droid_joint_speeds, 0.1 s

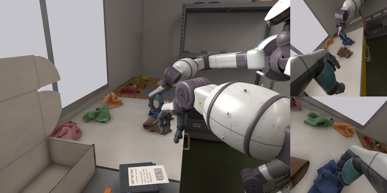R joints 108 49 -88 116 49 -87 94, 703 -172 826, -12 7 -99, 89 -42 -14, 6, tips 22 49 150, 30 74 153, 6 76 153. L joints 75 77 -48 129 84 -51 -5, 579 242 910, 6 -8 -100, -61 79 -10, 55, tips 21 -20 153, 30 -96 155, 5 -96 155. Torso joints 375. Base. Camera 538 893 1273, 21 -93 -31, -97 -23 1

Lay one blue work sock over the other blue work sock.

[-0.01, 0.01, 0.00, 0.05, -0.01, -0.02, 0.03, 1.00, 0.000, 0.015, -0.005, 0.006, -0.014, -0.005, -0.004, -0.020, -0.003, 0.00, 0.00, 0.00, 0.00, 0.00, 0.00, 0.00, 0.54, 0.000, 0.000, 0.000, 0.000, 0.000, 0.000, 0.000, 0.000, 0.000, 0.000, 0.000, 0.000, 0.00]
